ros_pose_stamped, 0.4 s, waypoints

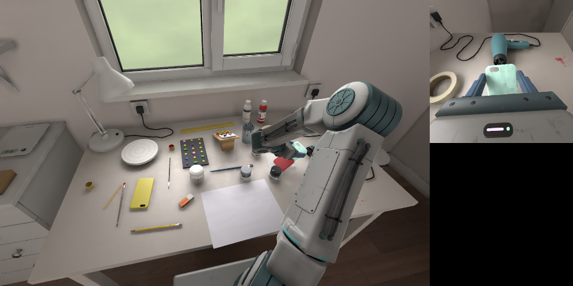R 517 -326 845, 16 -86 -48, -98 -19 0, 69. Base. Head -11 42. Camera 6 134 1421, 72 -14 -67, -20 -98 0
pose: {position: {x: 0.5174, y: -0.3265, z: 0.8449}, orientation: {x: 0.664, y: -0.549, z: 0.391, w: 0.324}}
gripper: {position: 0.0691}
base: {forward: 0.0000, left: 0.0000, turn_left: 0.000}
head: {pan: -0.197, tilt: 0.740}

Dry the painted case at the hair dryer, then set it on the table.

pose: {position: {x: 0.5255, y: -0.3246, z: 0.8446}, orientation: {x: 0.688, y: -0.518, z: 0.405, w: 0.307}}
gripper: {position: 0.0653}
